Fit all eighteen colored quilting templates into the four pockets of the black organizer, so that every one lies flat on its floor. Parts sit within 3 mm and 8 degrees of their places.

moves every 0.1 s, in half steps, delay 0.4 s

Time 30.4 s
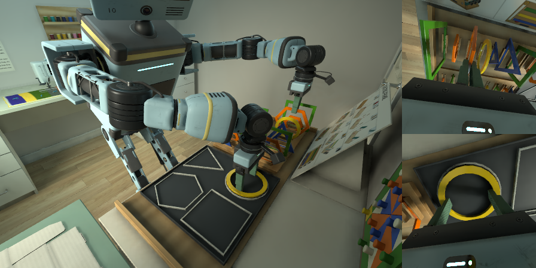C531 R535607357502600499435500424082e459539353 L596578428500600500434500425005e562525497

R500500500500500500492 L498482500
L492464506
L481450517
R500498500 L461444533e501472548
R500496500 L443446546e496472564
R500490500 L433456546502492502500e494480564
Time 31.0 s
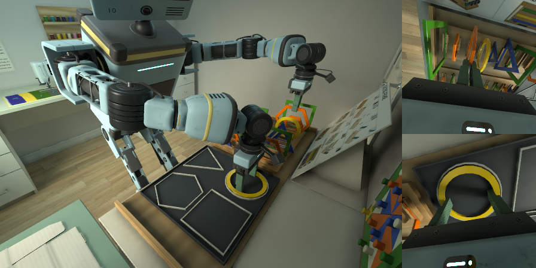C531 R535608357502600499435500424074e459539353 L595576428500600500434500425005e562524497

R498486500 L431466534506482502500e495488542
R498480500 L436476502510464502500e496480502
R492482502496500498500 L439486470514448502500e499482458
R476476507490496494500 L441494450516438502500e498480436
R456470513484492490500 L446496446518434503500e496486424
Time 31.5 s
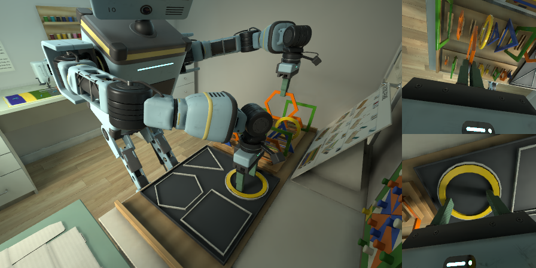C531 R535606357502600499435500424074e459539353 L582562438500600501437501422005e561518510

R442464516478490485500 L449494449516438500500e492484432
R433468522476488483500 L453498453514442500500
R427468526474488483500 L455496451512442500500
R419464528471486481500 L450496447514436500500
R415462530467486479500 L446496440518432501500
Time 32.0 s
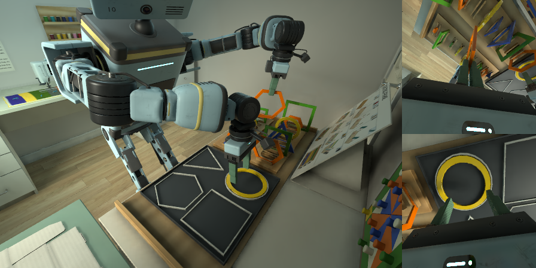C531 R528599358508599490438497422074e452533346 L567559429495599514483513402005e560513500

R417458532467484477500 L442496438518430503500
R435456538467484477500e488460496 L442496436516432502500e474492433
R471454547465484477500 L440494434514442500500e470492437
R510452558463484477497 L440494432510456500500e466492431
R542452567463484477500 L440498430506474500500
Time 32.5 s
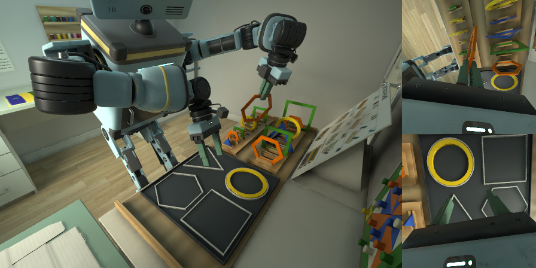C531 R508589366529589465446485417074e437522336 L553558414484596522540526412005e556511481

R562450574463482475500 L446496434502488500500
R568448574463482475500e589464599 L457498453
R566452570463484477500e577442608 L475498471
R564460558467486479500e559444606 L490500490
R555472538474490483500e538456583 L498500498
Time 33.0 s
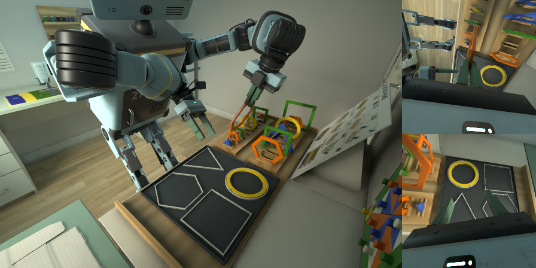C531 R508576381553564445453468418071e446514344 L537557396474594523571535438005e548510463

R540488513486494490500e519478547
R524498499494496496500
R510502494
hold
hold
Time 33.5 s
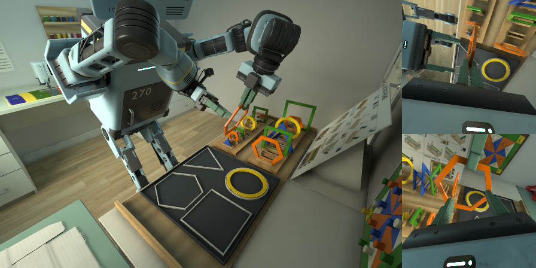C531 R524565395570535438455453424071e464502370 L532557391474594522571534439005e543510456

R506502498
R514504492502500500500
R520508487
R520508485
R516506488
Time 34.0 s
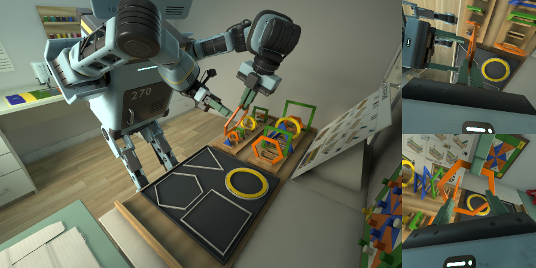C531 R526565395571533438456452424071e465501372 L532557391474594522571534439005e543510456

R508504492500500500517
hold
hold
R500500500
hold
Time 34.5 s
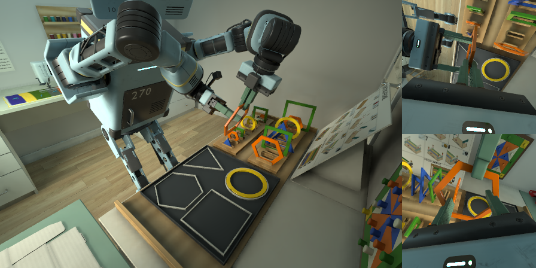C531 R531567392571534438456453424071e465503370 L532557391474594522571534439005e543510456

hold
hold
hold
L500500500500500500515
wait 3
R498502498502502500500 L502496500
R494508496504500502500 L506488500500502500500
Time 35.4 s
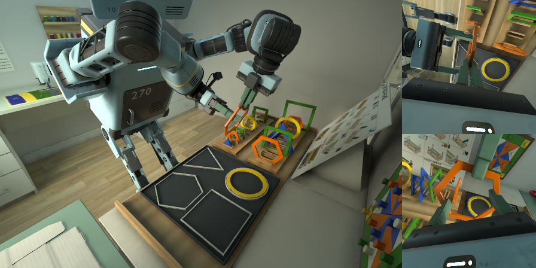C531 R531567391571534438456453424084e465503370 L532557391474594522571534439008e543510456

R480518487508500508500 L522482507498510500500
R463530475515500518500 L541484519496520500500
R449540463523500527500e456498439 L563494536492532500500
R437544450529500535500e436494424 L579510552488544498500
R430546444531500539500e422496418 L586520562488550498500
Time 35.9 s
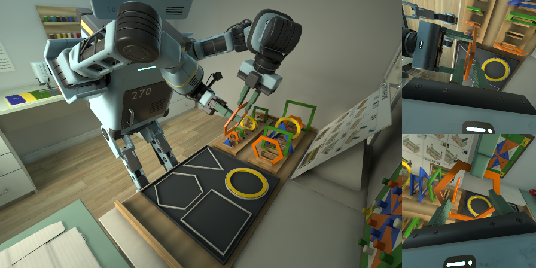C531 R531568391570535438456454423084e465504369 L533556391474594522571534438020e543510456

R426544444533500539500e414498422 L590522565488552500500
R426544446533500539500 L590522565488554500500
R428542446533500539500 L588522565486554498500
R426542446533500541500 L588522563486552498500e526508567
R426538446533500541500 L590522563488552500500
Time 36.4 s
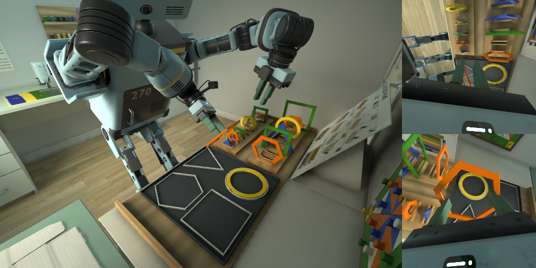C531 R517579380558564450467462414084e451503352 L550556401482596522547528416020e550510466

R425538448533500539500e423516462 L588520563488554500500
R425538448533500539500e435520470 L588522563486554498500
R435538454529500535500 L588522565486554498500
R451540467521500527500 L588522563488552500500
R467536479513500518500 L586522560488552500500
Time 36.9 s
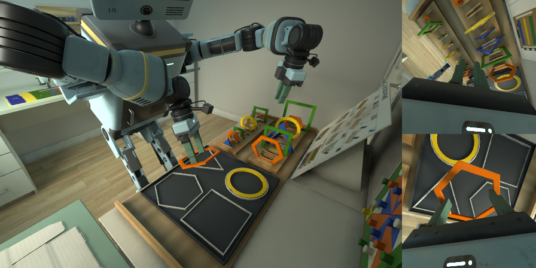C531 R496590365528593475479481404084e427506335 L574562418492598516501516401020e558514484

R484526490506500508500 L582520558488550498500
R494514496502500502500 L569516550490542498500
L547512535494530498500e501502518
L525506519496518498500
R500500500
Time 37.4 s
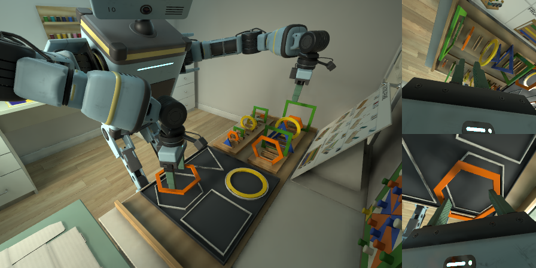C531 R481601355502600498481498402084e416513329 L598568435498600506454504411020e561519499

L502500500
hold
hold
R504506494 L498510500
R508510486 L500520500
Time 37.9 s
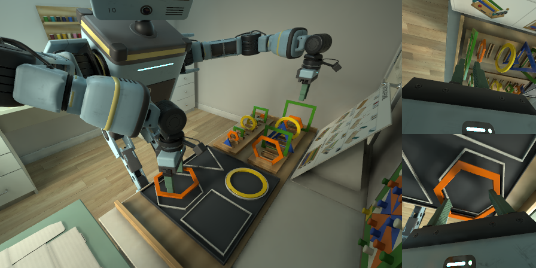C531 R480602354501600499481499402084e415514329 L609570443500600500434500425020e562521504

R509512482502500500500 L502530500
R508510484 L502530498
R506508490 L500526500
R502506496 L498520500500500500480
R500508500
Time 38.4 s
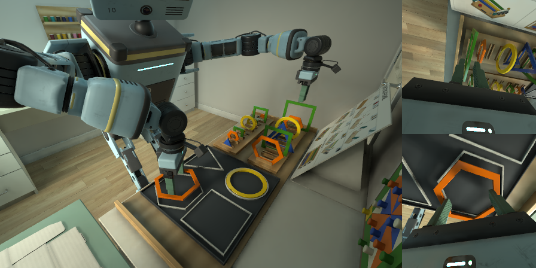C531 R481604353501600499481499402084e416515329 L609572443500600500434500425020e562522504

R498510500 L500504500
R500510500
R500506500
hold
hold
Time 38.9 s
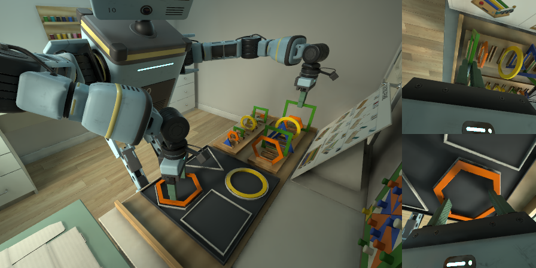C531 R482606350501600500481500402084e417517329 L609578443500600500434500425006e562525504

R500500500500500500490 L500494500
L500482500
L500456500
R500498500 L500434500
R500492500 L496414496500498500500
R500484500 L488412492502492502500e493458482
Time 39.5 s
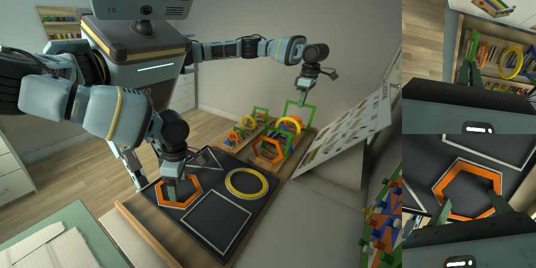C531 R482607350501600500481500402084e417518329 L609578443500600500434500425005e562524504

R502482502500500498500 L469432481506476502500e491458482
R506482506498502496500 L445458468510460500500e492472484
R517472521494506486500 L423484456514446500500e495486478
R531460535489510476497e506468508 L411496449516436502500e493486466
R545454551483514465500 L407504447518432503500
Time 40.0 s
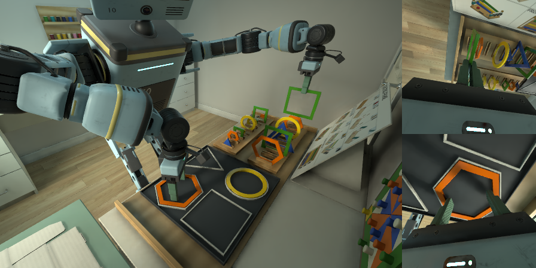C531 R482606350501600500482500402074e416517329 L608560442500600500436500423005e561517502

R556450564479516459500 L405502447516430502500
R560448570479518455500 L405504447516430502500
R562448568479520453500e563478530 L405502447518432503500
R560446568479520451500e577484538 L404502445518432503500
R560446568479520453500e589490547 L404502445516432500500
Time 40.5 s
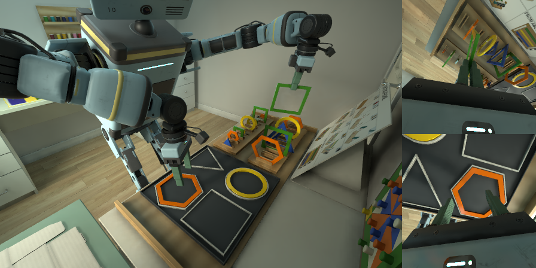C531 R489597358518598491474496404071e417511330 L588555431496599513482512402005e559512494

R560444570479520453500e598496559 L406504443516432500500
R558444568477520453500e602498571 L408504441516436502500
R556442566477520453500e600498583 L414502436512452502500
R556444564479518453500e593500595 L418502430506468500500
R554452554481516459500e577496594 L426502428502484500500
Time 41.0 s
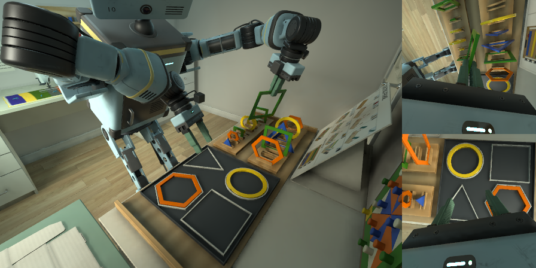C531 R505582376552578466455492411071e436505340 L562556417484596522542527413005e556510481

R549464537485514468500e556480588 L436502430
R538482515491508480500e530484557 L456502445
R526496499494504490500e513498524 L471502465500500500500
L486500484
R504500498
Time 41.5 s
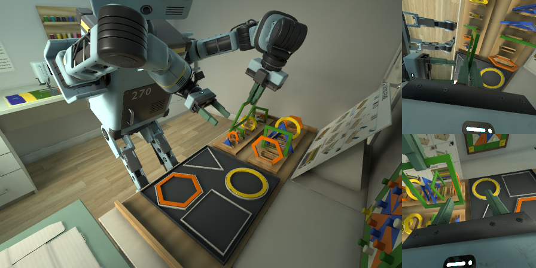C531 R520567394570543443437498422071e461505363 L539557399474594523571534439005e549510464

L500498500
hold
R502502498
R508504494
R514506490
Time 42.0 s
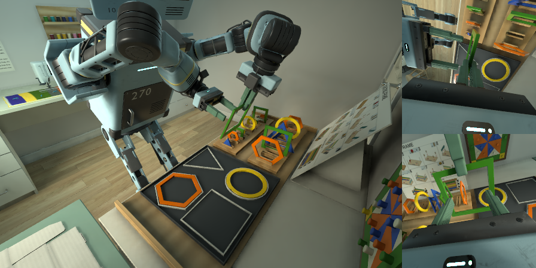C531 R526565395571533438434500425071e465503371 L532557391474594523571535439005e543511456

R518508487
R520510485502500500500
R516508488
R510504492500500500517
R504502496
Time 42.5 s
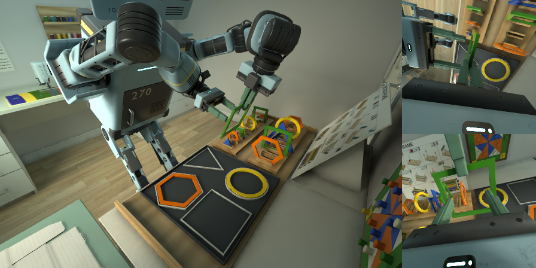C531 R528566394571533438434500425071e465504370 L532557391474594523571534439005e543511456

R500502500
hold
hold
hold
hold
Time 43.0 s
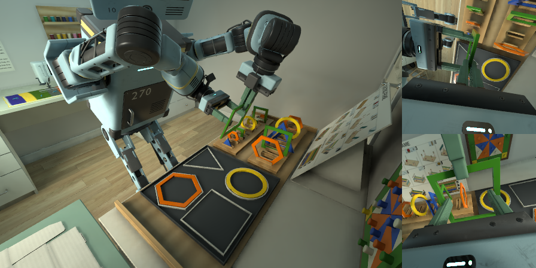C531 R532567391571533438434500425083e465505369 L532557391474594523571534439005e543511456

L500498500500500500515
hold
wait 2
R500502496502500500500 L502496498
R496508494504500502500 L506488498
R491520478508500510500 L516486498496512500500
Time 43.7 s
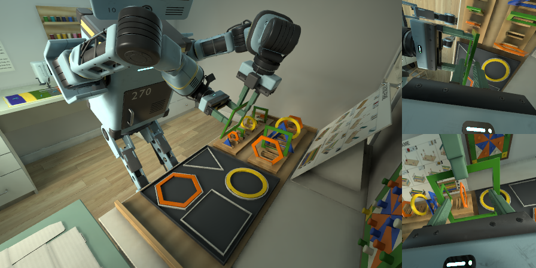C531 R532568392571534438434501425084e465505369 L532557391474594523571534439020e543511456

R483532456515500520500e467496453 L532490505492528500500
R478538431523500527500e446494430 L550502511490544500500e506496510
R474540417529500533500e430498418 L561520520486558498500
R473544411533500539500e420504416 L565532524482568497500
R473542411533500539500e422506428 L567536526482570497500
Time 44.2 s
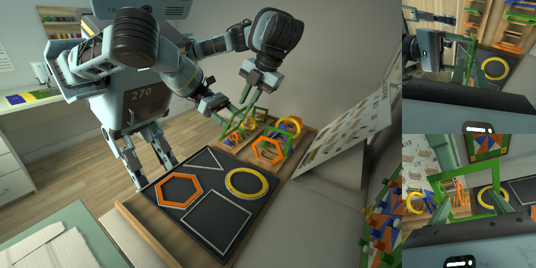C531 R530571388569540440434500425084e464506366 L534555391475594522567533434020e543510455

R471540411533500537500e428504442 L569534524482572497500
R471538409533500537500 L569534524482572497500
R471538411533500539500 L567536524484572500500
R471538411533500539500 L565536522484572500500
R468536413533498539500 L565534522482570497500
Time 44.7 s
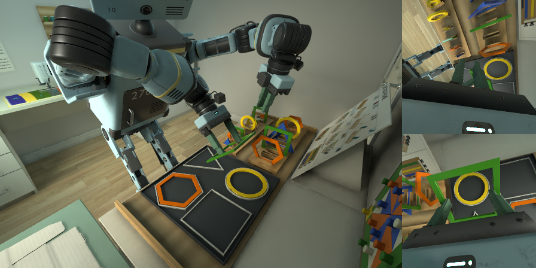C531 R523582365550575456434500425084e446506346 L551561396489598518519520404020e548512462

R468536413531498539500 L561532522482566497500e523516549
R472536423527500535500 L550526517486556498500
R478538439523500527500 L536518511490540500500
R487534462516498516500 L520510507494522500500
R493528480506498508500
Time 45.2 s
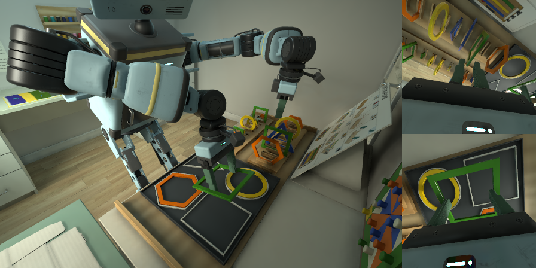C531 R515592341519597484434501425084e433512336 L569570402499600506456505410020e555518474

R498514494
hold
R500500500500500500500
hold
hold
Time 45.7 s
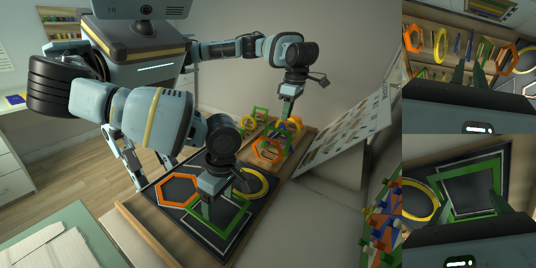C531 R510601329502600499435501424084e436523335 L576574404500600499434500425020e558521480

hold
R498506494 L500506500
R496514488 L500514502
R496518486 L498524504
R496516488502502500500 L498528504
R498512492 L498528502
R500508496500500500500 L500524500
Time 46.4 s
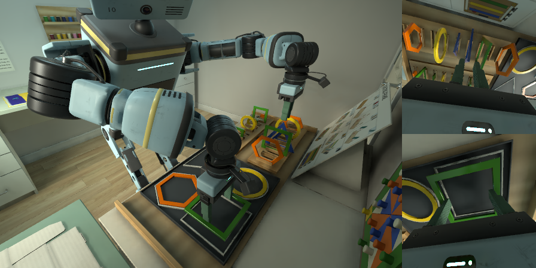C531 R510602329502600499435501424084e436524335 L576574404500600499435500424020e558521480

R500506500 L500520500
R500508502 L502514500500500500480
R500510502 L500508500
R500508500 L500502500
hold
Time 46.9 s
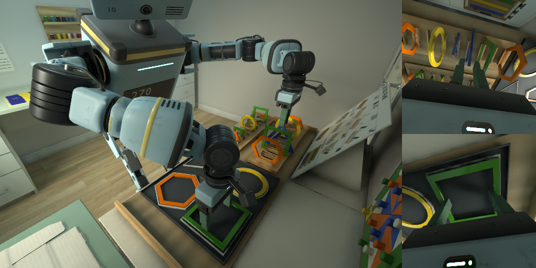C531 R509606326502600500434501425084e436527335 L575581405500600499435500424020e559524481

hold
hold
hold
L500494500
R500500500500500500490 L500484500
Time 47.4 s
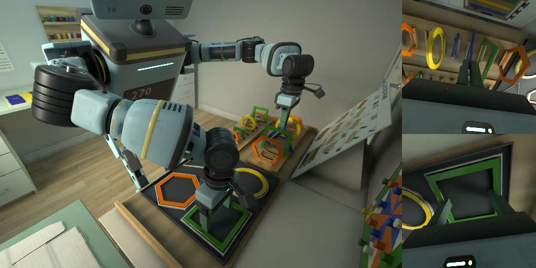C531 R509607326502600500434501425084e437527335 L575583405500600499435500424006e559525481

L494466504
L486452512e502472512
L471444519502496500500e501466520
R500498500 L457446525504488500500e503468526
R500490500 L454458517506474500500e496470510
R500484500 L452472505512456502500
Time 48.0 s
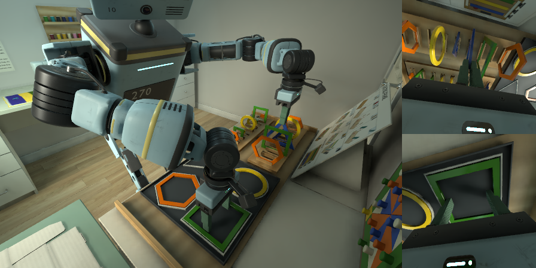C531 R509607326501600500434501425074e437527335 L575578405500600499435500424006e559524481

R500482500 L454484491516444502500
R500484504498498498500 L456490483516436502500
R499474522490496494500 L459492481516434502500
R497464540480492487500 L459490481516434502500e481488455
R492458558471488481500 L457488481516434500500e479484455
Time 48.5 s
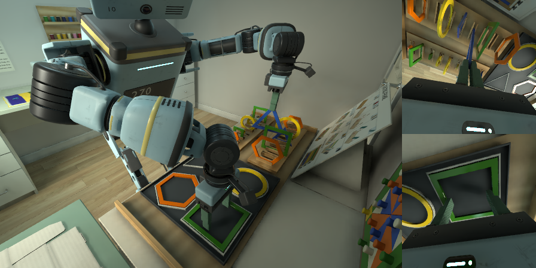C531 R509605326501600499434501425074e436526335 L563566409499600506455505411006e558516484

R492456572465484477500e476432503 L457488479516434500500
R492454578463482475500 L457490479516434502500
R496452582463482473500 L457490477516434502500
R498456584463484475500 L455494477516434502500
R504452582463484475460 L455488473516440500500
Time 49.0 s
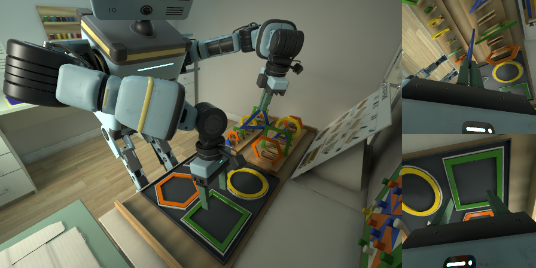C531 R509596336513598482440494421074e431517334 L552564404490598518515520403006e554513473

R512452582465484475460e551466543 L453488465512454500500
R520454583465484475460e562468554 L453488457508468500500
R528454583465484475468e572474564 L463492463502484500500
R530454585465484477500e576480574 L477494473
R532452585465484477500e574482582 L488496486
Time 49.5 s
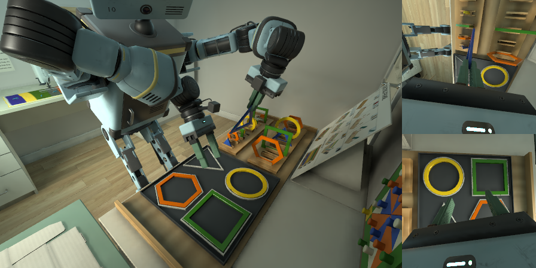C531 R508583358540580454449478417062e434503340 L540561398477594523564533431006e549512463

R530456583465484477500e570490586
R532462567471486479500e556494578 L500500500500500500500
R533474545476490483500
R527488519486494490500
R520498503494498496500
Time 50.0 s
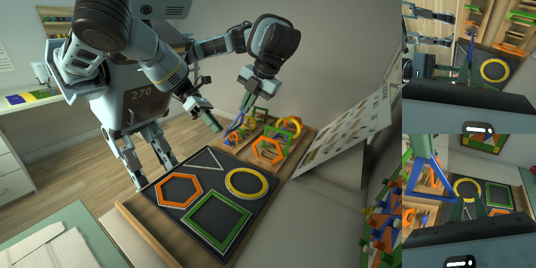C531 R516570381563550440455461420023e452496358 L532559390474594522571534439006e543511455

R512502496
R504502498
hold
hold
R510504492
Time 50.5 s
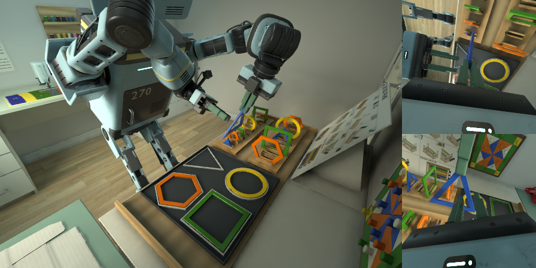C531 R523566389571534438455454424023e462496371 L532559390474594522571534439006e543511455

R520508485498500500500
R523510483
R516508488
R508504494
hold
hold
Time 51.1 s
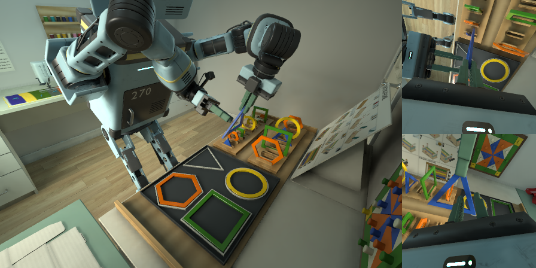C531 R525567388571533438455453424023e462497370 L532559390474594522571534439006e543511455

R500500500500500500484
hold
hold
hold
hold
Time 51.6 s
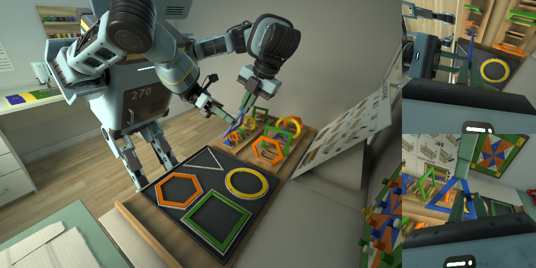C531 R528568386571533438455453424023e462498370 L533559390474594522571534439006e543511455

hold
L500500500500500500515
hold
hold
hold
R498504500502500502500 L502494500
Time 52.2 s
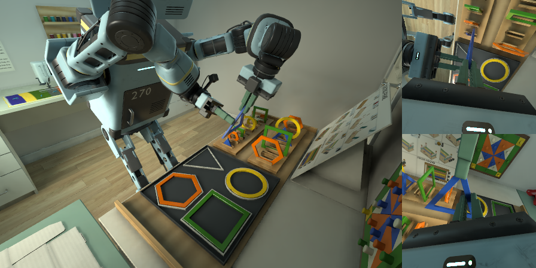C531 R528568386571533438455453424011e462498370 L532559390474594522571534439007e543511455

R496510500504500504500 L504486498
R490518500508500508500 L508480494500504500500
R480530497515500518500e487500480 L514478490498514500500
R472538493523500527500e475496465 L520486489492528500500
R468540491529500533500e465498453 L526506491488544500500
R464542491533500539500e460502447 L530524491486556498500
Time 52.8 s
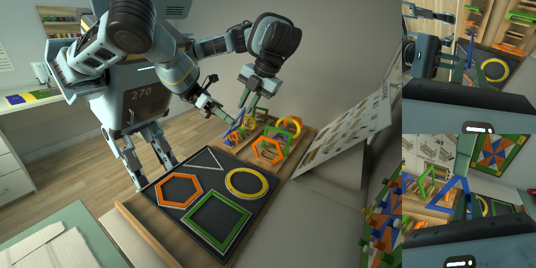C531 R527569386570535438456453423011e462498369 L533558390474594522571534439021e543511455

R462544491535500539500e458506447 L530532491484562498500
R462542491535500539500e459510451 L530534491484564498500
R462540491535500539500e463512457 L532536491484566498500
R462538493535500539500e465520457 L532536491484566498500
R460538493535500539500e469530459 L530536491484564498500
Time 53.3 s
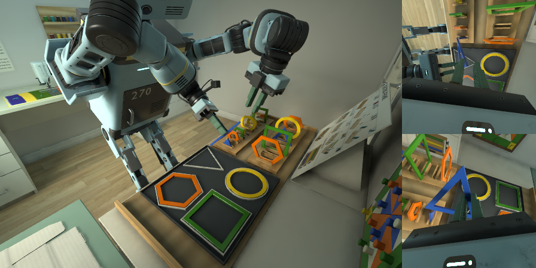C531 R520579384558564449467461414011e455498359 L539557387481596522548528417021e541511452

R460538493535500539500e473534463 L530536489484564500500
R462536493533500537500 L530534489484566500500
R466536495529500533500 L528534489484564498500
R474536497521500527500 L526532489484560498500e515514520
R482532497514500516500 L520526493488548500500
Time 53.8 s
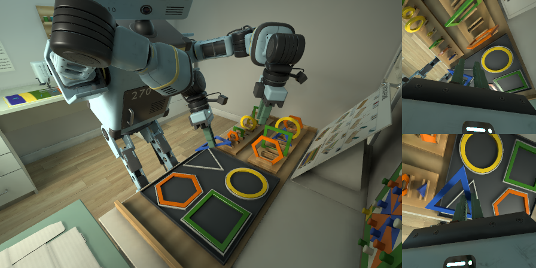C531 R510590382529593476478482404011e446503347 L547567385494599514492514401021e544516454

R492526498506500508500 L514518496492532500500
R496516500 L508508496494518500500
L502502498498508500500
R500502500500500500500
hold
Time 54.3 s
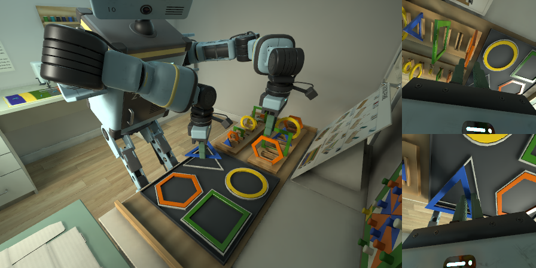C531 R502599381503600499480500402011e442513341 L554576382500600502441502419021e548520458

R500500500
R500502498 L500506500
R502506490 L500514500
R504512486 L500524500
R506514484502500500500 L500530500
